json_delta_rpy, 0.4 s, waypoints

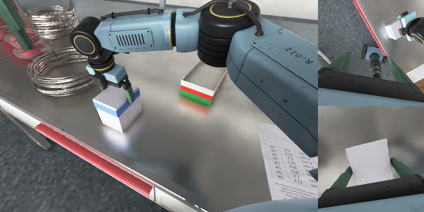R 524 -7 121, 12 -13 -98, -72 -69 0, 110. L 384 163 369, 0 0 -100, 0 -100 0, 110. Camera 99 -25 456, 68 -22 -70, -31 -95 0

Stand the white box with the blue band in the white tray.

{"right": {"position": {"x": -0.1, "y": -0.3, "z": -28.2}, "rotation": {"roll": 0.1, "pitch": -0.1, "yaw": 0.0}}, "left": {"position": {"x": 0.0, "y": -0.2, "z": 0.2}}}
